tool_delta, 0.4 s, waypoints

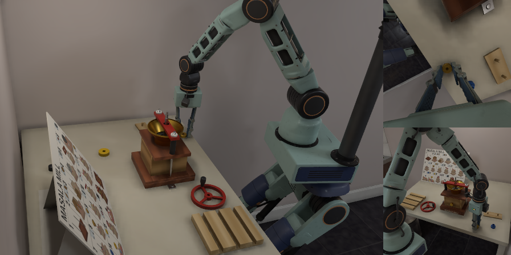R 53 759 1285, 0 100 0, -99 0 -16, 28. Camera 783, 6 50 87, 99 -11 0

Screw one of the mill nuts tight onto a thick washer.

R549542355500500470489
